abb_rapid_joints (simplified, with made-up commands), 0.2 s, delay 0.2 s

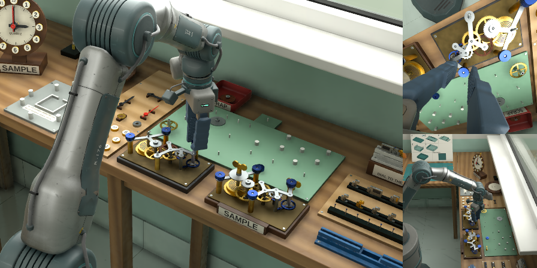R joints 6 29 94 0 57 48, 598 -59 54, 0 0 -100, 81 58 0, 27. Torso joints 25. Base. Camera -617 -439 934, 79 24 -56, 32 -95 5
MoveAbsJ [5.9,28.8,93.5,0.0,57.4,48.4], v10, fine, tool0;
g_MoveTo 27.2;
Set_torso [24.6];
Set_base [0.0,0.0,0.0];

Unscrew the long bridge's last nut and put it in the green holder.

MoveAbsJ [6.0,29.1,94.2,0.0,56.4,48.2], v20, fine, tool0;
Set_base [0.1,-0.2,0.0];
